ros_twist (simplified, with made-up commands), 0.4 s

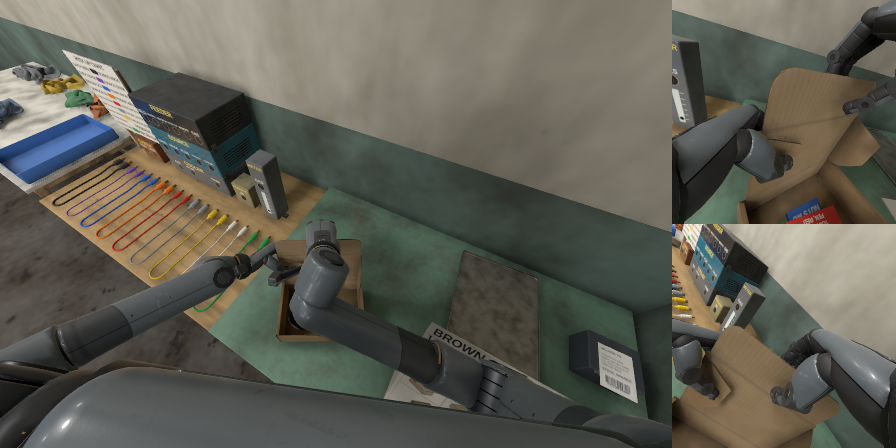R 442 92 1066, 28 4 -96, 95 16 28, 25, tips 17 26 123, 25 67 124, 6 69 124, -15 70 121. L 430 159 967, -6 -78 -62, -100 9 -2, 5, tips 16 -39 122, 25 -61 124, 6 -59 124, -13 -57 122. Base. Camera 123 8 1590, 60 7 -80, 12 -99 0

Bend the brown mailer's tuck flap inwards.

right_twist: {linear: {x: -0.006, y: -0.003, z: -0.002}, angular: {x: -0.01, y: 0.05, z: -0.08}}
right_gripper: {position: 0.018}
right_thumb: {thumb_x: 0.000, thumb_y: -0.007, thumb_z: 0.004}
right_index: {index_x: -0.003, index_y: -0.007, index_z: 0.002}
right_middle: {middle_x: 0.000, middle_y: -0.007, middle_z: 0.004}
right_ring: {ring_x: 0.001, ring_y: -0.016, ring_z: 0.000}
left_twist: {linear: {x: 0.000, y: 0.000, z: 0.000}, angular: {x: 0.00, y: 0.00, z: 0.00}}
left_gripper: {position: 0.000}
left_thumb: {thumb_x: 0.000, thumb_y: 0.000, thumb_z: 0.000}
left_index: {index_x: 0.000, index_y: 0.000, index_z: 0.000}
left_middle: {middle_x: 0.000, middle_y: 0.000, middle_z: 0.000}
left_ring: {ring_x: 0.000, ring_y: 0.000, ring_z: 0.000}
cmd_vel: {linear: {x: 0.000, y: 0.000}, angular: {z: 0.000}}
